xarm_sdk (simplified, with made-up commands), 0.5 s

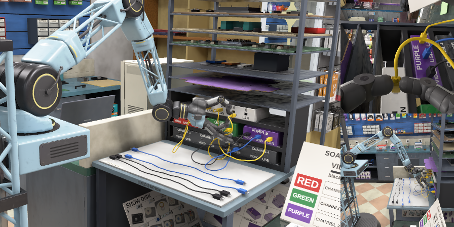R 883 -78 206, 66 -75 -7, -3 6 -100, 7, tips 0 -17 158, 30 95 176, 0 13 160, -30 95 177. Base. Camera -443 -998 579, 71 67 -23, 69 -72 3
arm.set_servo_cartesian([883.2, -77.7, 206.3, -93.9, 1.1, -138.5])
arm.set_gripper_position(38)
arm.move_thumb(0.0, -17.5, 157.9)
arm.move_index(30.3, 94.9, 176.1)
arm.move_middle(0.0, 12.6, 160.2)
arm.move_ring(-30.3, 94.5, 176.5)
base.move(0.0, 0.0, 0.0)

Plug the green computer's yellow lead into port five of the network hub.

arm.set_servo_cartesian([908.1, -100.8, 208.3, -94.0, 1.2, -138.2])
arm.set_gripper_position(0)
arm.move_thumb(0.0, -1.3, 147.8)
arm.move_index(30.3, 94.8, 176.1)
arm.move_middle(0.0, -12.6, 142.1)
